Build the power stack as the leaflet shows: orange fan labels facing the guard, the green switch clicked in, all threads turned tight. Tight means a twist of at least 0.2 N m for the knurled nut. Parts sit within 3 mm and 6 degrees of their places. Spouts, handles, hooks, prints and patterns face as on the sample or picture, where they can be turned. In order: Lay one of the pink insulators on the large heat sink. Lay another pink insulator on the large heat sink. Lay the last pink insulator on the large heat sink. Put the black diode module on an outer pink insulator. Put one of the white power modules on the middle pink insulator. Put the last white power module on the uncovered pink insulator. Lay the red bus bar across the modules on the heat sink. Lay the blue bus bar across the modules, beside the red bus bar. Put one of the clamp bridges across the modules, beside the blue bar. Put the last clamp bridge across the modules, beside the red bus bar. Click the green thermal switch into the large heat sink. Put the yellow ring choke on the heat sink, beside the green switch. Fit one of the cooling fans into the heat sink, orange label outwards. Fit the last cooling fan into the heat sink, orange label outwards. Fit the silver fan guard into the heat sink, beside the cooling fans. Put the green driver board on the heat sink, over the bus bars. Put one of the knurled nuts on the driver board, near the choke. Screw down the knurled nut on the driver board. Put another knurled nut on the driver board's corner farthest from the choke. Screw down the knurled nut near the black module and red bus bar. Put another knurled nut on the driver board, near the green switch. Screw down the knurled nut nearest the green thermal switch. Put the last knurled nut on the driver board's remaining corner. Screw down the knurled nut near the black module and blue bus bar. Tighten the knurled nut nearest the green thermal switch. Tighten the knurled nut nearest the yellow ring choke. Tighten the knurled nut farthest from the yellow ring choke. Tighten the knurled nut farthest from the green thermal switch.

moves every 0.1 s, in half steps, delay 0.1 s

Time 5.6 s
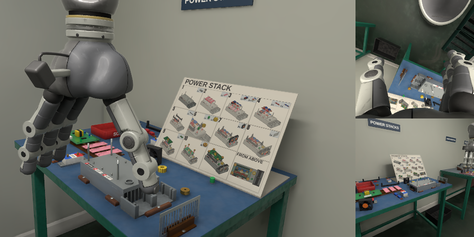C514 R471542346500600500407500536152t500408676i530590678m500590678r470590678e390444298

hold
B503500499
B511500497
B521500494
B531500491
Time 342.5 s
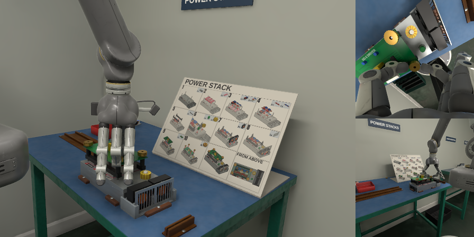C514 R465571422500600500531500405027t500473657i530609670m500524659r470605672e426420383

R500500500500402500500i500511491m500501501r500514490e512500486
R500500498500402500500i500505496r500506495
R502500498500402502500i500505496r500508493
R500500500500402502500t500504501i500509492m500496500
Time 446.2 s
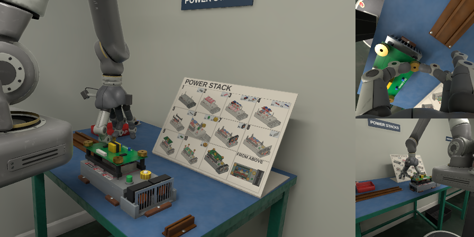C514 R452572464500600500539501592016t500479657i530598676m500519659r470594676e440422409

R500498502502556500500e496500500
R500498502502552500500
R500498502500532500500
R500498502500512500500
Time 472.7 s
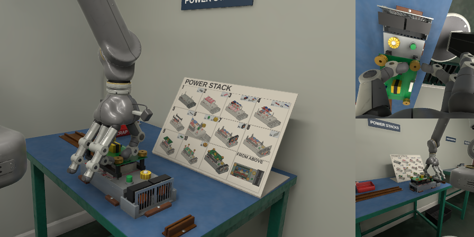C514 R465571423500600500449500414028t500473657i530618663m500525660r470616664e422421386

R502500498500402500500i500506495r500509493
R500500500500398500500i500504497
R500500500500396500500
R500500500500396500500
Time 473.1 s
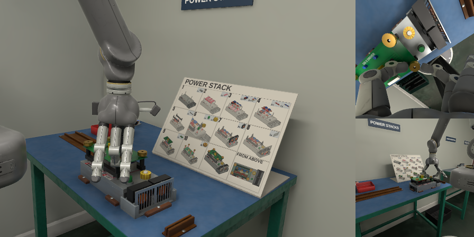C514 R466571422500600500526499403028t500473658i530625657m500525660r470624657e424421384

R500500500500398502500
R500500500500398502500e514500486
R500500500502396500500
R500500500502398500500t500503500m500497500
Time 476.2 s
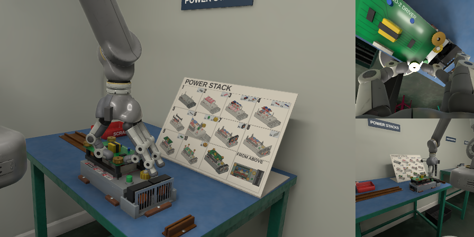C514 R466571423500600500597500477029t500473657i530609669m500525661r470611668e426421382

Ri500513490r500512491
Ri500511491m500500499r500507494
Rr500504497
Ri500504496
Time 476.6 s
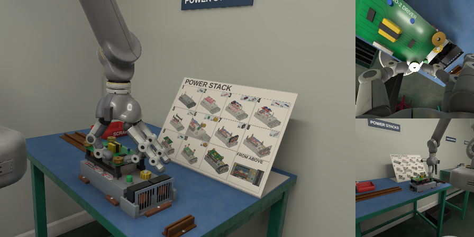C514 R465571423500600500597500477029t500472658i530623659m500525660r470623658e426421382

Ri500502498
hold
Rt500507500m500493500
Rt500502499m500498499
Rt500507497i500496503m500489495r500498502
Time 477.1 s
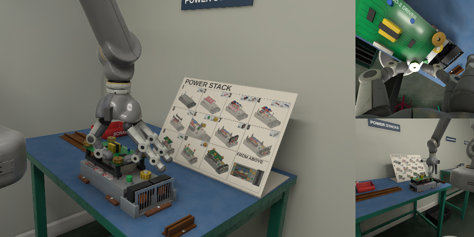C514 R465571423500600500597500477024t500475658i530624657m500523660r470624657e426421382

Rt500499500i500501500m500495500r500500499
Rt500500499i500501500m500498500
Rt500508496i500497503m500486494r500498502
R498502500t500517491i500493506m500475484r500497503
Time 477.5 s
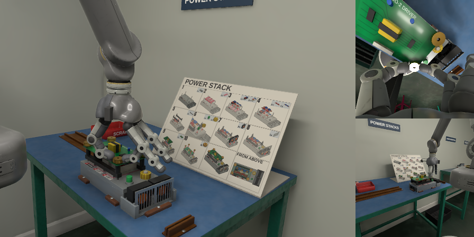C514 R466571423500600500597500477021t500475657i530625657m500520659r470621661e426421381

R498502500500510500500t500519489i500490508m500471480r500494505
R498500498500534500500i500493506r500492506
R498500498500554500500t500520489i500495503m500468479r500492506
R498502498500560500500i500497502r500494504
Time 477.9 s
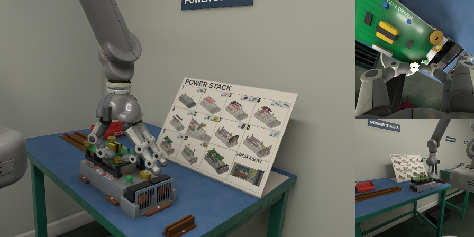C514 R466571423500600500592500461018t500478656i530612668m500519659r470614666e426421382

R498502498500562502500i500496502r500494504
R496502496500564502500i500493504r500495503
R494502496498554500500i500494503r500495503
R496502498498528500500i500494503r500495503
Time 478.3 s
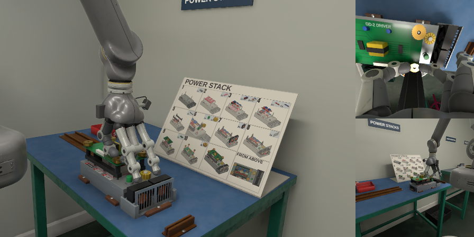C514 R466571423500600500566501425016t500479657i530605671m500519659r470607671e425421383

R496504498500510500500i500494503r500495503
Rt500518489i500494503m500469479
hold
R500500500500500500500i500496502
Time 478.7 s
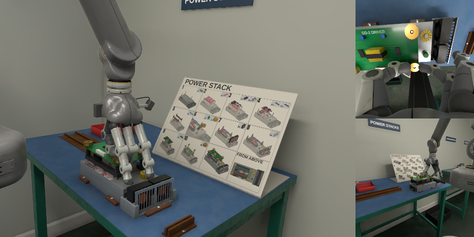C514 R466571423500600500561500421017t500479657i530598675m500519659r470602674e425421383

hold
hold
hold
Rt500513493m500477486
Rt500504498m500492497
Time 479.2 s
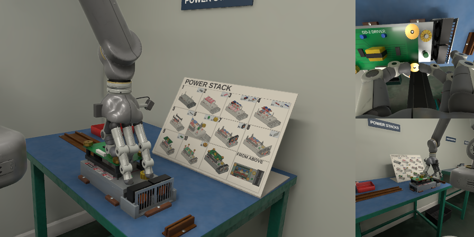C514 R466570423500600501562500422017t500479657i530596676m500519660r470602674e424421383

Rt500499500m500501500
Rt500497500m500502500
Rt500496500m500504500
Rt500495500i500502499m500504500r500501499
Ri500515491m500505500r500512492
Ri500522487m500503500r500514491
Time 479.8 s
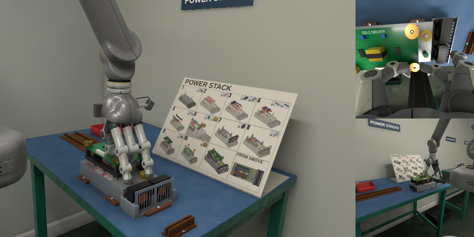C514 R466571423500600500561500421025t500474657i530596676m500523660r470602673e425421383

Rt500499501i500522486r500515490
Ri500515489r500512490
Ri500508493r500509492
Ri500504496r500505496
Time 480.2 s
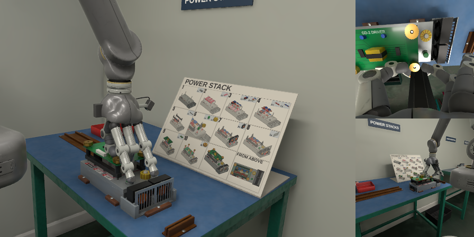C514 R466571423500600500561500421029t500473657i530621661m500525660r470619662e425421383

Ri500505496r500503497
Rr500505496
Rr500503497
R498498500i500501499
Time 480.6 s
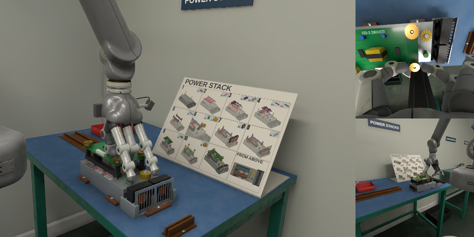C514 R466571423500600500561500421029t500473658i530624658m500525660r470623659e425421383

R498492500500502500500
R496484498t500499500m500501500r500501499
R498470500498498500500
R502464502498488500500
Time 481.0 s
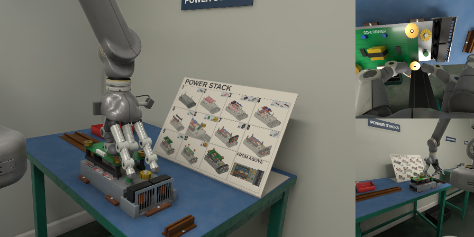C514 R465568423500600500561500421029t500473658i530625657m500526660r470624657e421420380

R506476506500472502500
R510490508500456502500
R512498510500444500500
R512500512500436500500
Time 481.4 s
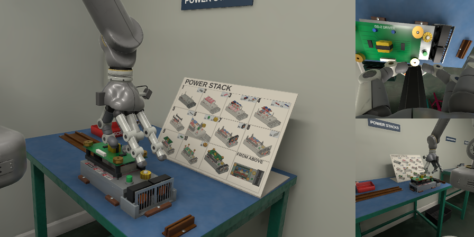C514 R467563424500600500579500439030t500472658i530625657m500526660r470625657e421419379

R512500512500432500500
R514500512500430500500
R514500512500432500500
R512500514500432500500
